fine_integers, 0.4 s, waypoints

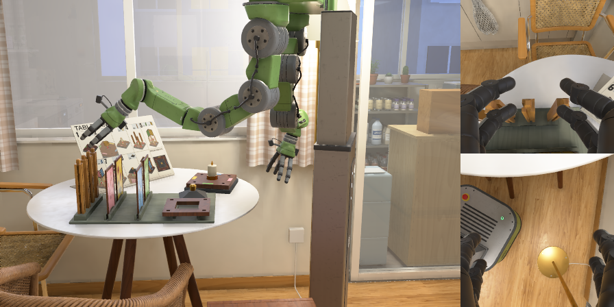R 158 -363 767, 30 18 -94, 52 -86 0, 126, tips 18 -74 147, 18 74 147, -18 74 147, -18 -74 147. L 715 172 989, 71 20 -67, 28 -96 0, 51, tips 18 34 146, 18 -33 147, -18 -33 147, -18 33 147. Base. Camera -265 1619 1295, 30 -93 -21, -95 -30 0
15804,-36314,76723,-28953,-8078,-5176,12610,1842,-7386,14666,1842,7367,14673,-1842,7368,14672,-1842,-7370,14671,71464,17220,98891,-27459,-3873,-12180,5096,1842,3350,14634,1842,-3346,14652,-1842,-3328,14657,-1842,3304,14656,0,0,0

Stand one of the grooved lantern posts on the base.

15783,-36327,76718,-28967,-8061,-5166,12610,1842,-7381,14669,1842,7362,14674,-1842,7362,14675,-1842,-7362,14674,72756,18821,98229,-27166,-4486,-12077,5114,1842,3306,14641,1842,-3376,14657,-1842,-3333,14691,-1842,3334,14661,-5,-3,-1
